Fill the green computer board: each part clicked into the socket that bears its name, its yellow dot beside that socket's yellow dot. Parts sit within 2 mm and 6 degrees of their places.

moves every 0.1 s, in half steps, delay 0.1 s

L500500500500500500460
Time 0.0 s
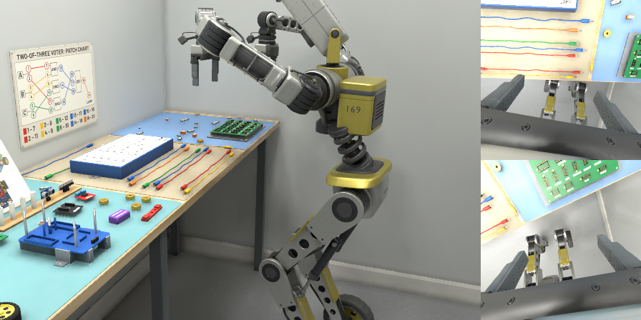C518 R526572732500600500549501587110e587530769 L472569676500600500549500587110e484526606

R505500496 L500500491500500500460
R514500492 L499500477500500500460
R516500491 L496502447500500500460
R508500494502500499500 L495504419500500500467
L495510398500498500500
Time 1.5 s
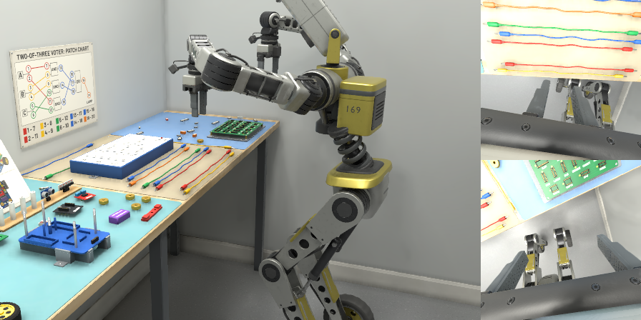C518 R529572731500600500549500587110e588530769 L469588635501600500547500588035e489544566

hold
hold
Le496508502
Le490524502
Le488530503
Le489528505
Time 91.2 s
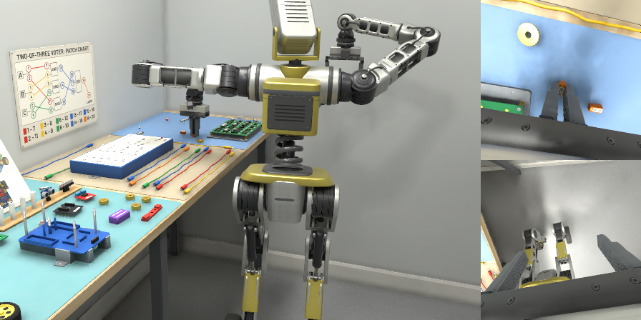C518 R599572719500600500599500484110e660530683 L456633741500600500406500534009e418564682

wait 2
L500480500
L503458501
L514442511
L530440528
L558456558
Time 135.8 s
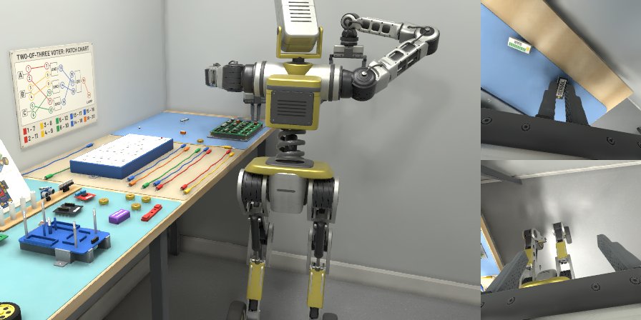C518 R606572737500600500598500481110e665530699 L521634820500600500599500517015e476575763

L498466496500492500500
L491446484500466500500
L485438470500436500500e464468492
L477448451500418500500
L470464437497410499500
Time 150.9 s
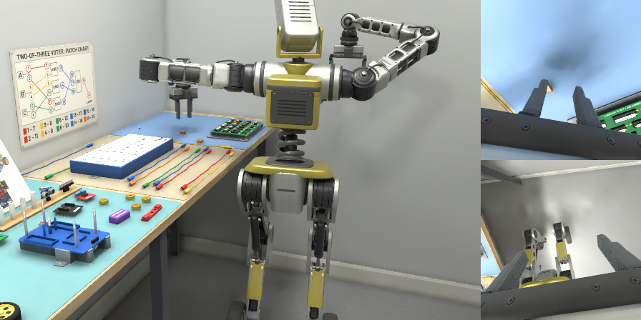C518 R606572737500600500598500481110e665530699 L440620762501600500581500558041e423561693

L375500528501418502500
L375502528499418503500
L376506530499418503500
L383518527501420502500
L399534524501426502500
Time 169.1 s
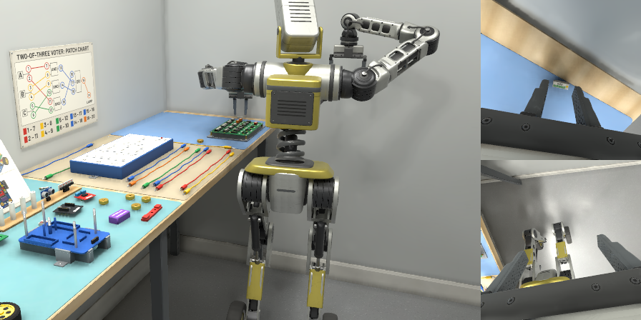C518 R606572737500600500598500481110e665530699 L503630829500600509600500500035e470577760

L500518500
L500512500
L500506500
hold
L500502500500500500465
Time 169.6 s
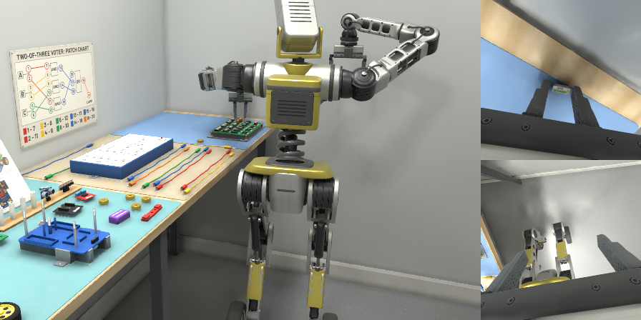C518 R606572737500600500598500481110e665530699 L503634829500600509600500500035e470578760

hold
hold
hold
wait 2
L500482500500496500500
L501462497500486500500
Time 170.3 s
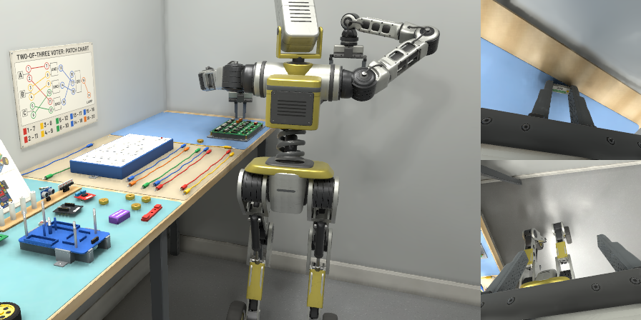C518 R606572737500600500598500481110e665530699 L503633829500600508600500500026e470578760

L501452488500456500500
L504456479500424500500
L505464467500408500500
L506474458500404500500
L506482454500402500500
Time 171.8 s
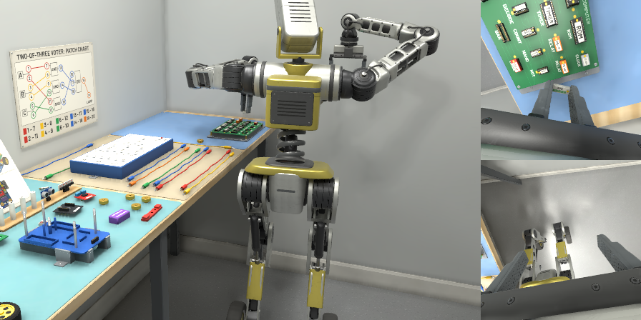C518 R606572737500600500598500481110e665530699 L509620797494600494427500568026e458575755

L513500451498400501500
L513500451500400500500
L513500451499400498500
L511500451499400498500
L511502451498400501500
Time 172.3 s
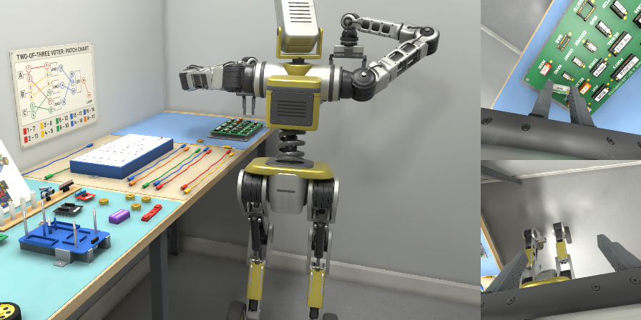C518 R606572737500600500598500481110e665531699 L512620784502600492402501483026e452577750

L511502451498402501500
L512502453500402500500
L512504458500410500500
L510508463497422499500
L507514475497444499500
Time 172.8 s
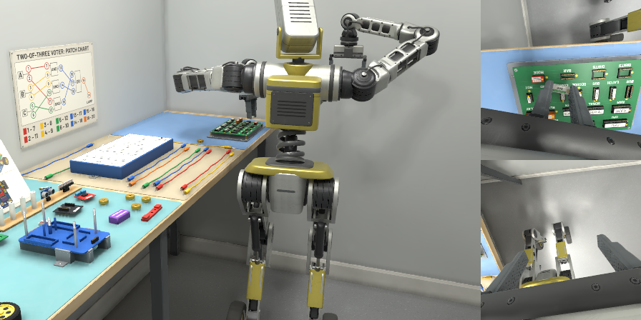C518 R606572737500600500598500481110e665531699 L515620771507600496449501414026e447578745

L503518488500468500500
L502514495500486500500
hold
hold
hold
L498508501
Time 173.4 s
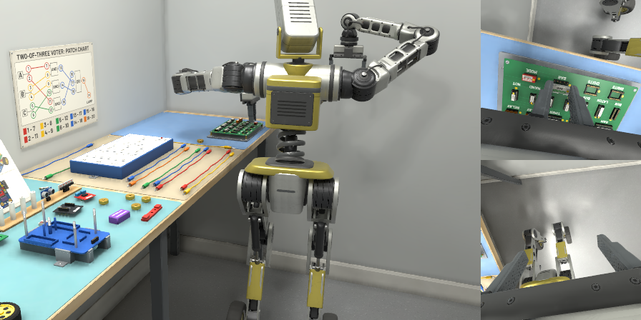C518 R606572737500600500598500481110e665531699 L516623769509600497469500405026e445580744

L498516501e497498497
L498518501
L498514501
L500510500
L500508500
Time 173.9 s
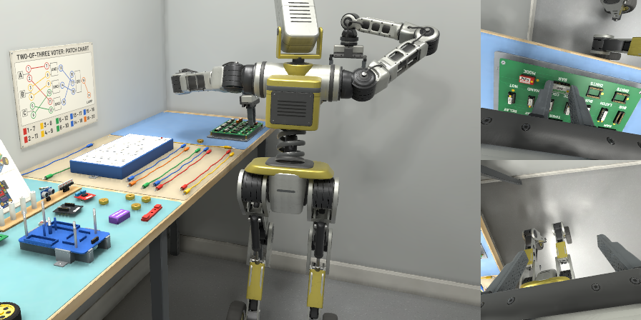C518 R606572737500600500598500481110e665531699 L516627769509600497469500405026e445580743

L500508500
L498506501
L498506501
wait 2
L498514501
L498520501
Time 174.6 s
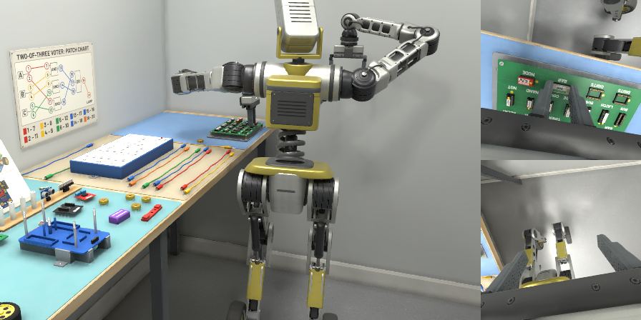C518 R606572737500600500598500481110e665531699 L516628769509600497469500405026e445580743

L499526503
L499532503
hold
hold
L498520501
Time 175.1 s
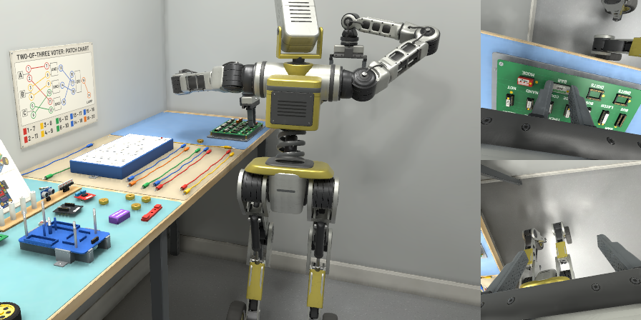C518 R606572736500600500598500481110e665530699 L516628768509600498469501405026e445580743

L498508501
L498502501
L499498503
L499496503
hold
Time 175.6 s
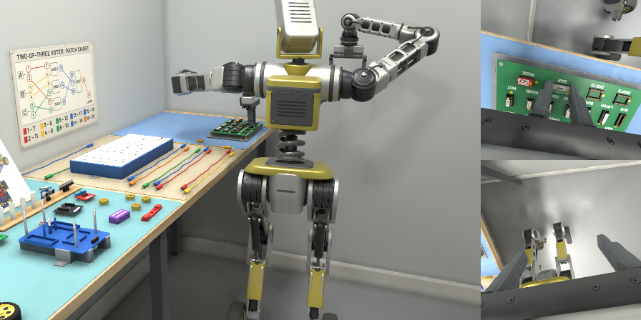C518 R606572737500600500598500481110e665531699 L516628768509600497469500405026e445580743

hold
L500500500
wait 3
L500500500500500500510
L500500500500500500507
hold
hold
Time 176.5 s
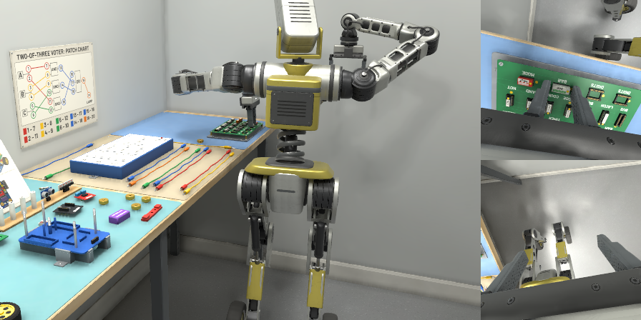C518 R606572737500600500598500481110e665530699 L516628768509600497469500405033e445580743

L500492500
L498472501500498500500
L486450497500490500507
L457432491501478502500
L426428480499466503500
L398440472499458503500
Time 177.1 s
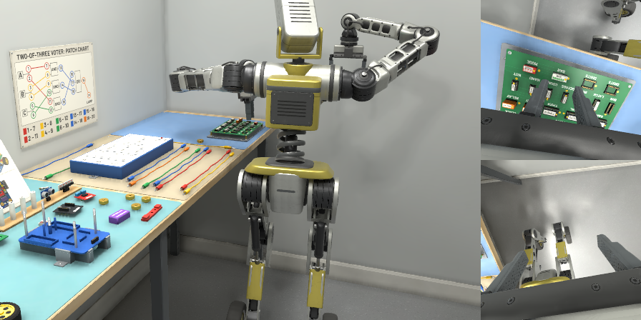C518 R606572737500600500598500481110e665531699 L512618768508600498476500403040e442576741

L382458469499456503500
L376470467500456504500
L374476466500456504500
L374482466499454503500
L371486465499454503500e481468371
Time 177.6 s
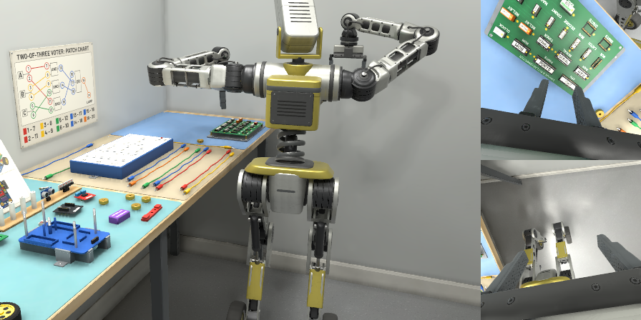C518 R606572737500600500598500481110e665531699 L481607760506600501517500401040e425565712

L371488465497454503500e494472382
L371490465497456503500e504474394
L371492465498456505500e510478408
L371494465497456503500e513482425
L371496465497454503500e513488440
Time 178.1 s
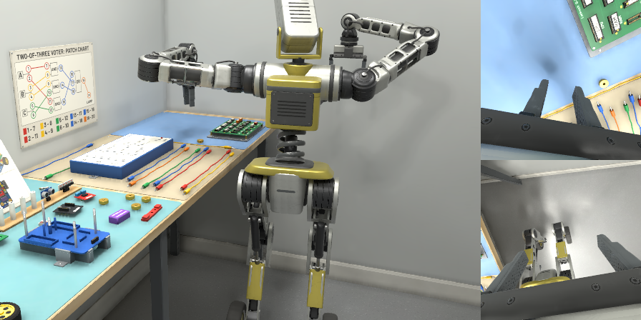C518 R606572737500600500598500481110e665531698 L447604750503600502556500417040e424558681

L376498465497456503500e511492460
L383500468497460503500e509494470
L401500473497466503500e505496482
L430500480499478503500
L460500489499488503500
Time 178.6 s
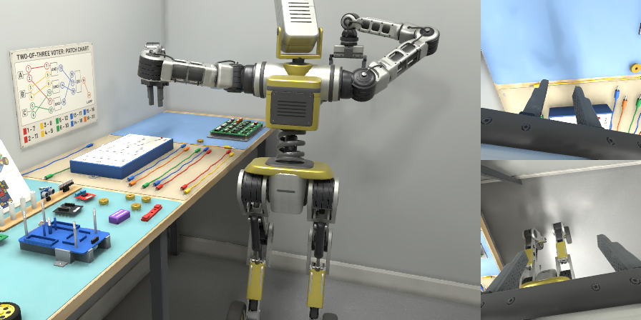C518 R606572737500600500598500481110e665531699 L415603741501600500583499444040e427555670

hold
L496500502
L501500502500500500500
hold
B499500502
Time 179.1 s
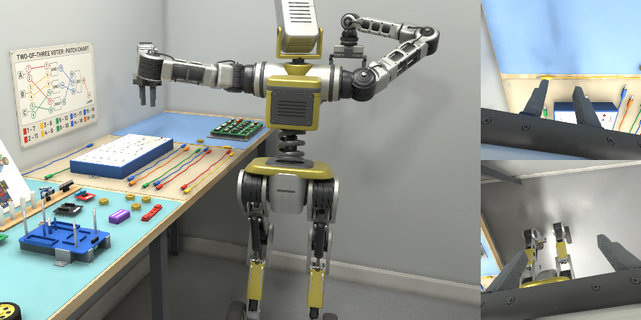C518 R606572737500600500598500481110e665531699 L410603740500600500586500449040e427555670

B493500510
B483500522
L498500496 B472499536
L498500495 B463498548
R497500499 B455498558
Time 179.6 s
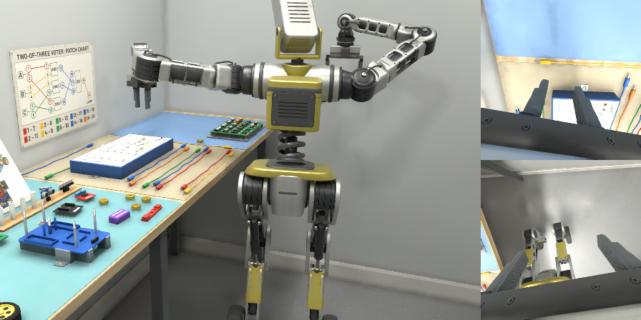C518 R601572734500600500599500487110e662531699 L405603725500600500589500454040e426555656

L498500496 B450497566
B446496572
B443496576
L502498499 B442496576
B444496574
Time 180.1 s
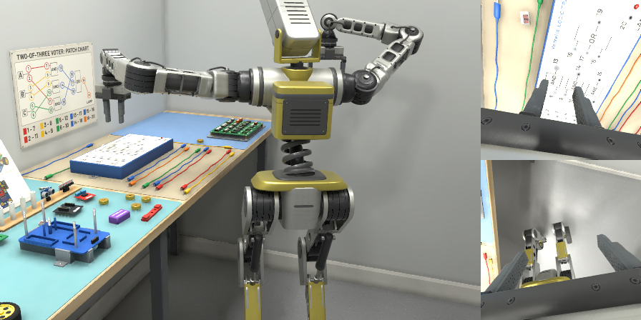C518 R581572717500600500599500512110e649530699 L393603660500600500597500477040e431555599

B448496570
B453497564
R501500502 B459498555
L499500503 B467499543
L500500504 B477499531
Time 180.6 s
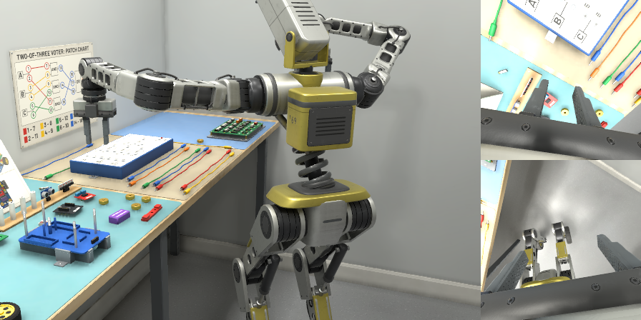C518 R566572696500600500593499536110e637530696 L399603594500600500600500502040e450555544

B487500518
L500500504
R501500502
L499500503
hold
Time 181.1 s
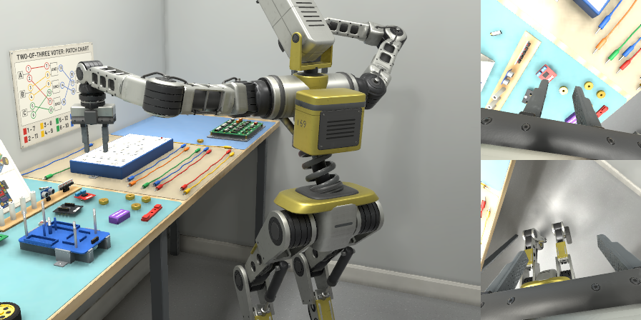C518 R563572691500600500591500542110e634530695 L402603579500600500600500508040e457555532

hold
hold
hold
L494500481
L485500456500502500500
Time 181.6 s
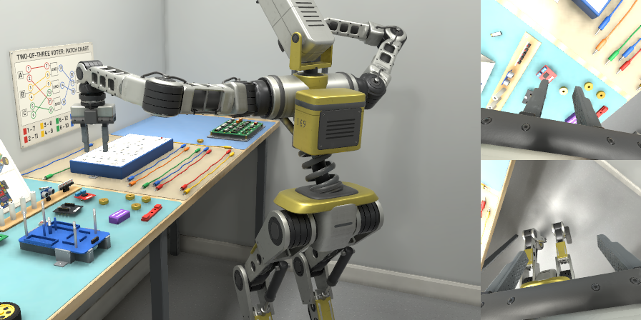C518 R563572691500600500591500542110e634531695 L402603579500600500600500508040e457555532

L474502420500504500500
L464504393500504500500
L460506378500504500500e515504489
L457510372500506500500e508508494
L457516372500506500500e496510502
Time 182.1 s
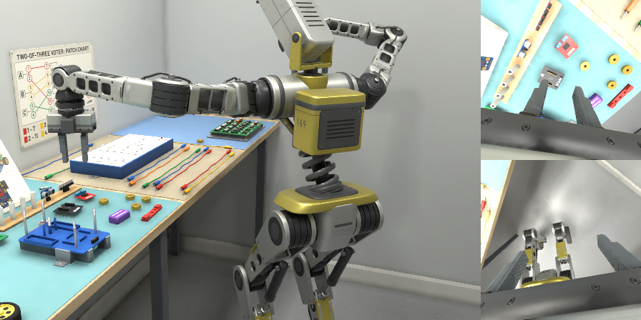C518 R563572691500600500591500542110e634531695 L395604557501600500600499505040e461554529

L456524375498506501500e482516510
L464540392498506501500
L471558414
L483576451499502503500
L491588484499502503500
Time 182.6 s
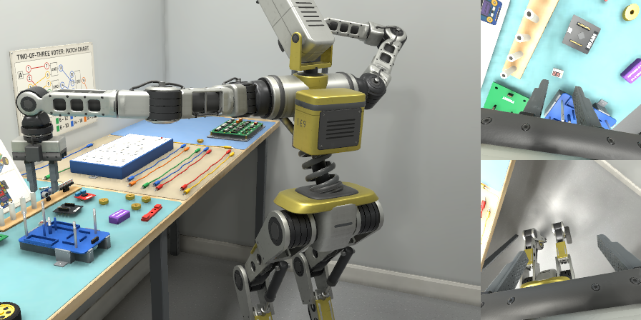C518 R563572691500600500591500542110e634531695 L384615525501600501600499501040e456559532

L497574499
L499548503
L499524503
hold
L500500500
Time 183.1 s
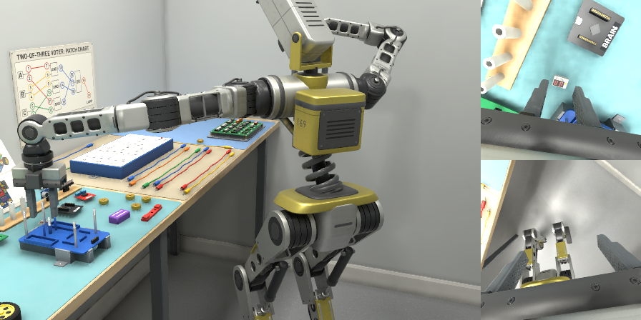C518 R563572691500600500591500542110e634531695 L384629525500600500600500500040e455564533

hold
hold
hold
L499510503500508500496
L498520505500516500493
L496522506500512500500
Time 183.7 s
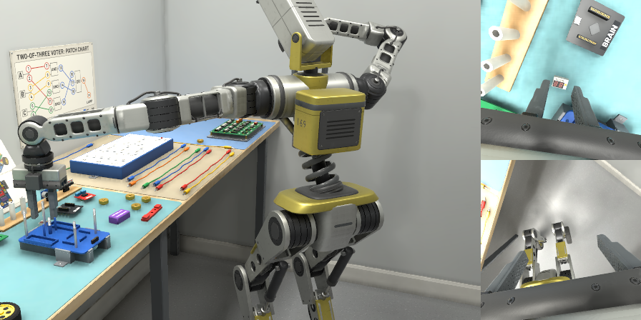C518 R563572691500600500591500542110e634531695 L384630525500600500600500496033e455565533

L498518501
L500512500
L500508500
hold
hold
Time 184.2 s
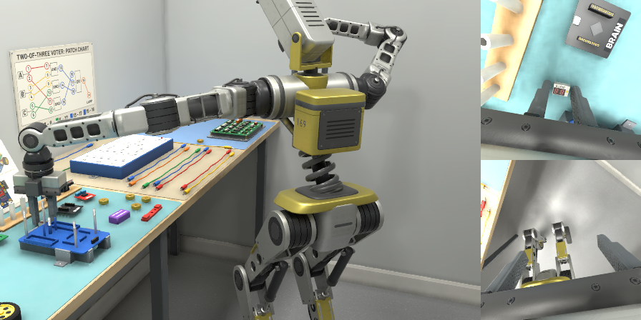C518 R563572691500600500591500542110e634531695 L383634526500600500600500492033e454566533

L502500499500500500467
hold
hold
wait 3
L500482500
L500460500e505492496
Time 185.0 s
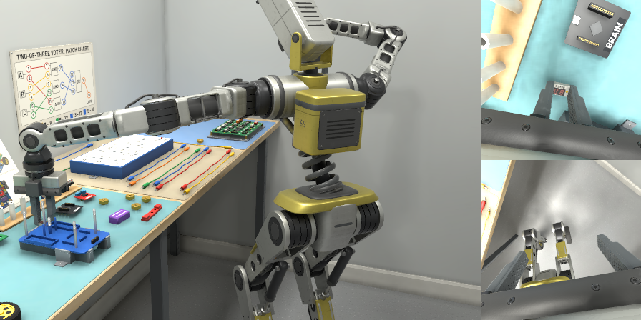C518 R563572691500600500591500542110e634531695 L384634525500600500600500492023e454566533

L500426500e503478497
L500402500e504466498
L503402507499504498500e503466501
L511418519500508500500
L531444550500514500500
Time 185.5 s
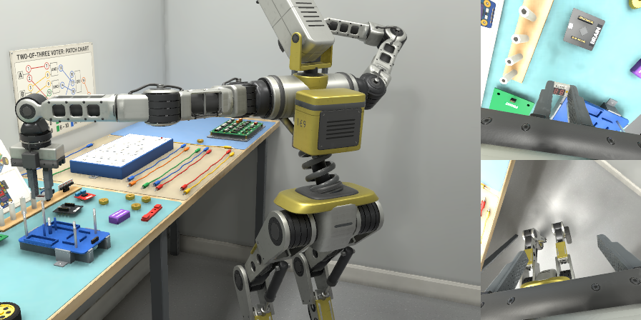C518 R563572691500600500591500542110e634531695 L384614526500600500600500491023e456560532

L552466580500522500500
L565486598500526500500
L570496605502528499500e538502477
L571500608503530497500
L570502609501530497500
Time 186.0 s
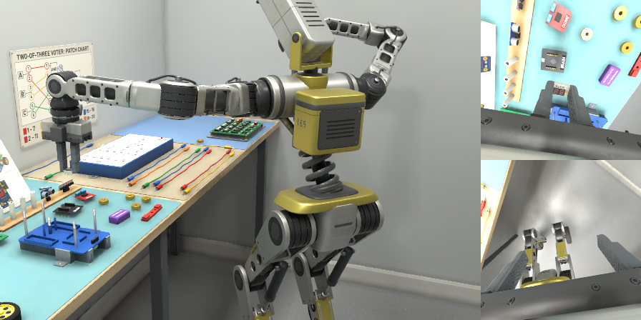C518 R563572691500600500591500542110e634531695 L397606546499600499596500472023e466556526

L571502608502528499500
L571502608502528499500e498504501
L570500609502530499500e485508506
L570500609501530497500e474506511
L570500609501530497500e462504519
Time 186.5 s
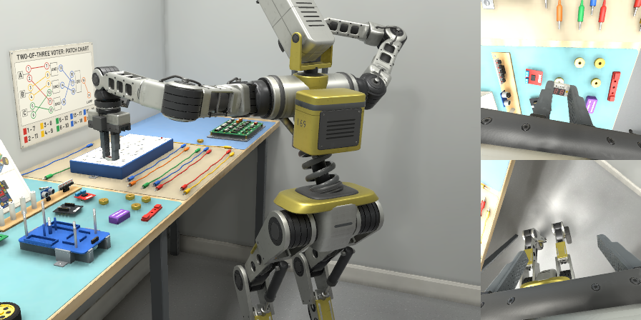C518 R563572691500600500591500542110e634531695 L414606572499600499587500450023e468556525

L570502609502530499500e451506528
L571502608502530499500e439510540
L571500608501528497500
L570500609501528497500
L569502607502530499500
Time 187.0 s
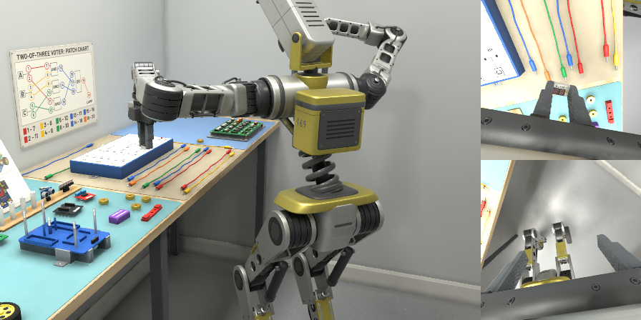C518 R563572691500600500591500542110e634531695 L435605603500600499568500427023e454557534

L571500607502530499500
L571500607502528499500
L569500607502528499500
L569500607500530500500
L571500607500530500500e462536663
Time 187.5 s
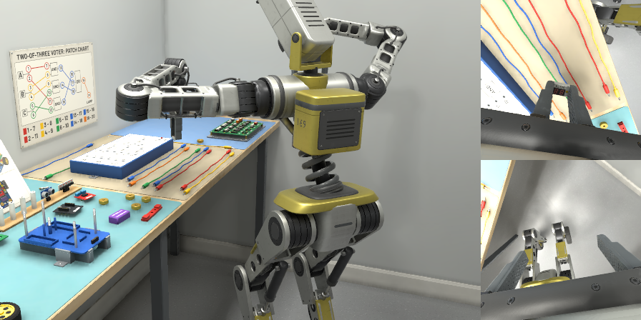C518 R563572691500600500591500542110e634531695 L453606632500600500546500411023e432565565

L571500607502528499500
L571502607502528499500e502508650
L569510603502530499500e515492635
L560526592502528499500e520490607
L548540575502522499500e522504580
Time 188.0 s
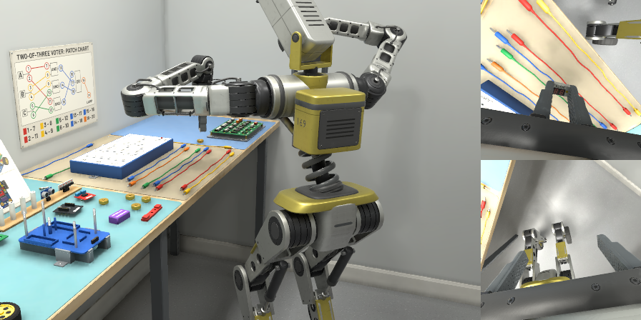C518 R563571691500600500591500542110e634530695 L472606660500600500520500402023e428570606

L529542546502516499500
L513534520
L504520505500504500500
L500508500
hold
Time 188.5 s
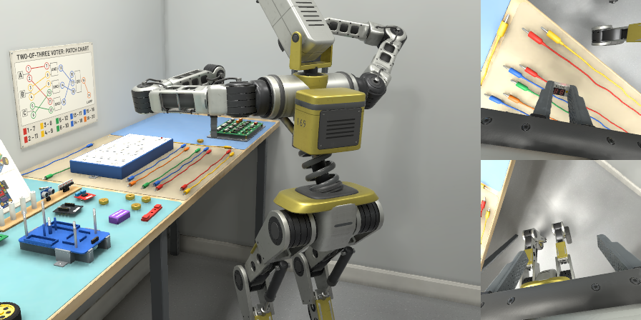C518 R563572691500600500591500542110e634530695 L479615671500600500508500400023e432572618

hold
B501500499
B506500492
B516500478
B528499462
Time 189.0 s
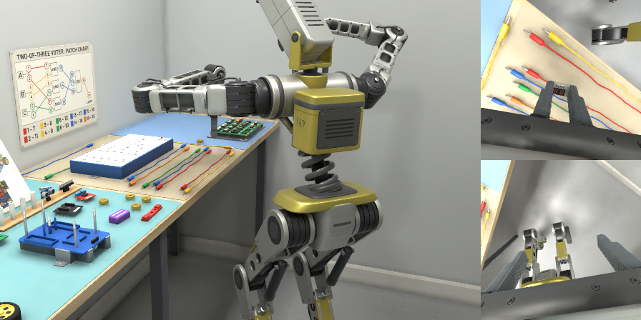C518 R564571692500600500592500540110e634530695 L480615673500600500506500400023e432572620

R502502504 L502502504 B538498448
L502500504 B545497438
B549497431
L501500502 B551497429
B550497430
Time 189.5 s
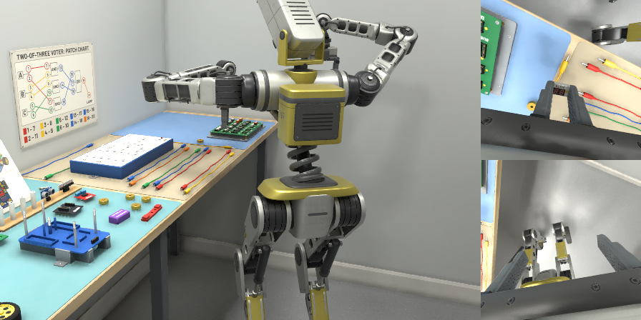C518 R575572708500600500598500522110e644531697 L488615705500600500487500401023e431572663

B546497436
B540498445
B531499457
L499500498502500499500 B520499471
B508499487
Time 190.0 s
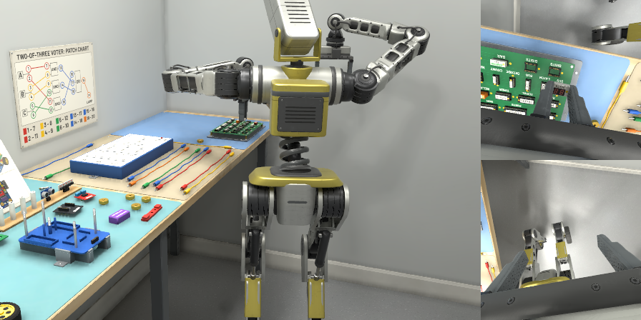C518 R591572724500600500600500499110e656531697 L506615742500600500465499406023e440572712

R499498498 L497498497
R497498499 L497498497
hold
hold
hold
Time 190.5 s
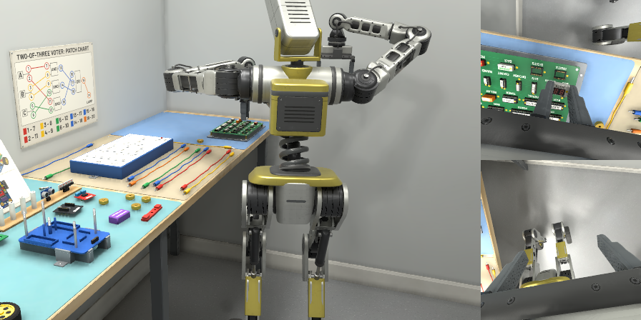C518 R592571724500600500600500498110e657530697 L507615743500600500464500407023e442572716

hold
L501518502500496500500
L502536504500492500500
L501540502500492500500
L501534502500494500500
L500522500
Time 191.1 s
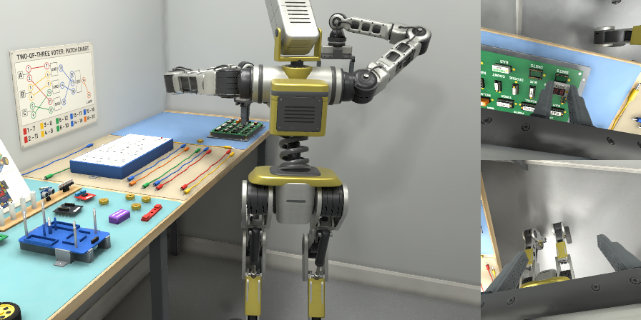C518 R592571725500600500600500498110e657530697 L508621743500600500467500405023e442575715

hold
hold
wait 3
L499498498
hold
hold
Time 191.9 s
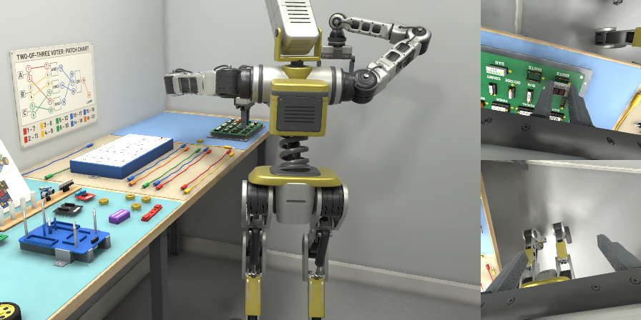C518 R592571725500600500600500498110e657530697 L508624743500600500469500405023e442576715

hold
L500510500
L500518500
L501518502
L501514502
L500510500
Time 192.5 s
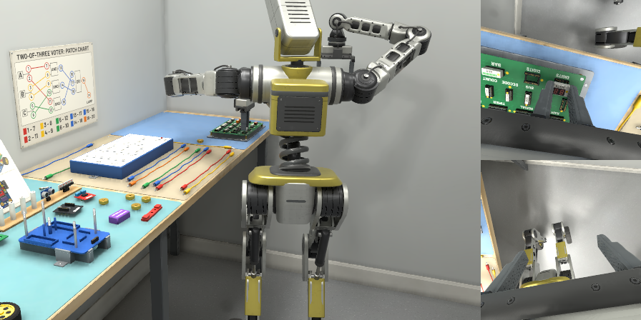C518 R592571725500600500600500498110e657530697 L508626743500600500469500405023e442577715

L500508500
L500508500
L500506500
L500506500
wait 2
L500514500
L500522500
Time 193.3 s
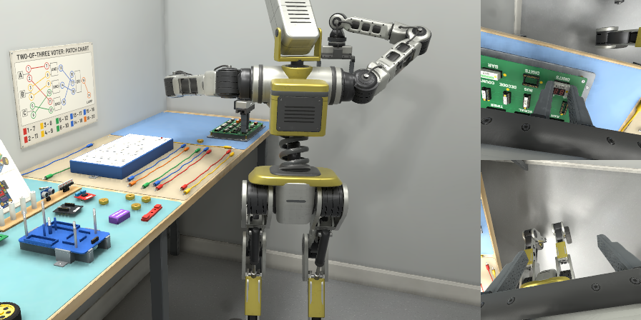C518 R592571724500600500600500498110e657530697 L508628743500600500469500405023e442578715

L500530500
L500534500
hold
L500532500
L500522500
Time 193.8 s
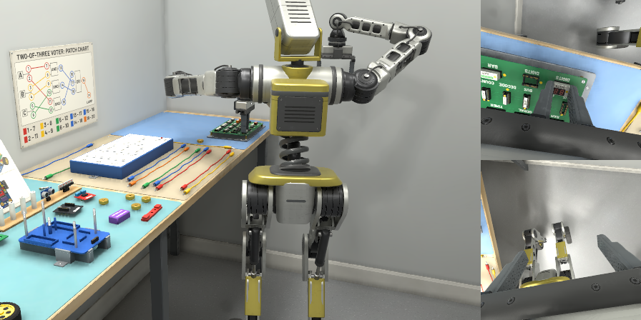C518 R592571724500600500600500498110e657530697 L508628743500600501469501405023e442578715

L500508500
L500502500
L500498500
hold
L501496502
hold
